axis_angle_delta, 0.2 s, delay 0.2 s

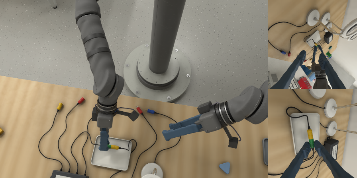R 717 203 57, 55 26 -79, 63 48 60, 12. L 558 367 167, 58 -51 -64, 72 -6 70, 40. Camera 735 370 893, -28 -24 -93, -61 79 -2

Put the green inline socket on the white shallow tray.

right position: 0.0 0.0 -0.8; rotation: -0.59 0.55 -0.59 0.2; gripper: 0.7
left position: 0.0 0.0 0.0; rotation: 0.98 -0.17 -0.12 0.1
